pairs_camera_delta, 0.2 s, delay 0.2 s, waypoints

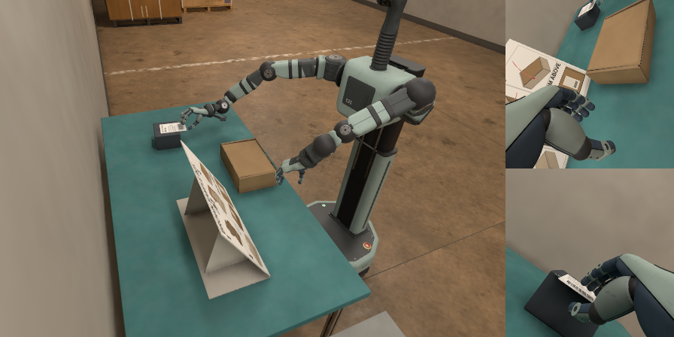R -305 -203 1462, -60 80 -5, -60 -48 -64, 28, tips 13 17 105, 17 57 106, 3 59 105, -10 59 102. L 131 39 1088, 5 74 67, 96 16 -24, 50, tips 12 -8 105, 18 -71 105, 3 -70 105, -10 -71 102. Base. Camera 854, 5 -78 -63

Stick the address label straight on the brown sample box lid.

R: position x=-16 y=+4 z=-3 rotation rx=-0.1 ry=+0.0 rz=+0.1 grip=-15 thumb thumb_x=+0 thumb_y=+8 thumb_z=+0 index index_x=+0 index_y=-10 index_z=+0 middle middle_x=+0 middle_y=-8 middle_z=+0 ring ring_x=+0 ring_y=-8 ring_z=+0 | L: position x=+1 y=-1 z=+0 grip=-1 thumb thumb_x=+0 thumb_y=+0 thumb_z=+0 index index_x=+0 index_y=+0 index_z=+0 middle middle_x=+0 middle_y=+0 middle_z=+0 ring ring_x=+0 ring_y=+0 ring_z=+0 | base forward=+0 left=+0 turn_left=+0.0
